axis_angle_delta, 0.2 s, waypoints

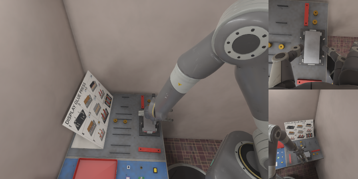R 525 -20 110, 33 -37 -87, -74 -68 1, 62, tips 0 -44 176, 30 125 157, 0 42 178, -30 125 156. Base. Camera 274 421 810, 49 -53 -70, -72 -70 3

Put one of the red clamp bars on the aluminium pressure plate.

position: 0.0 0.0 0.0; gripper: 9.4; thumb: 0.0 -2.2 0.5; index: 0.0 0.0 0.0; middle: 0.0 2.3 0.4; ring: 0.0 0.0 0.0
base: 0.0 0.0 0.0
